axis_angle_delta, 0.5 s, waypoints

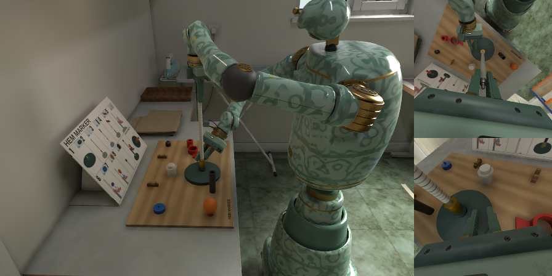R 511 -55 47, 60 50 -62, 64 -77 0, 20. L 494 0 347, -1 0 -100, -39 92 0, 13. Base. Camera 411 940 713, 6 -87 -49, -100 -5 -3

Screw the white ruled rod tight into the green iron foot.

right position: 0.0 0.0 -0.5; rotation: -0.71 0.61 0.35 1.4; gripper: 2.0
left position: 0.0 0.0 0.0; rotation: -0.01 0.00 -1.00 68.1; gripper: 0.0
base: 0.0 0.0 0.0
